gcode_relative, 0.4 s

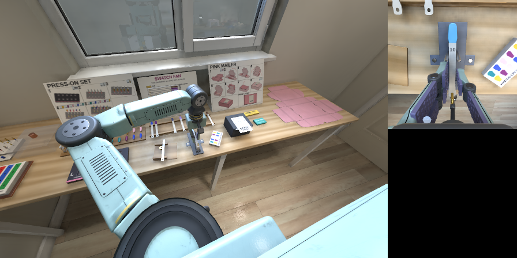R 619 -184 65, 0 0 -100, -9 -100 0, 14. Base. Camera 230 -28 587, 63 -24 -74, -35 -94 0

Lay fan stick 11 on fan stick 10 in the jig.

G91 G1 X14.8 Y18.1 Z33.4 A0.0 B0.0 C0.0 S14.3
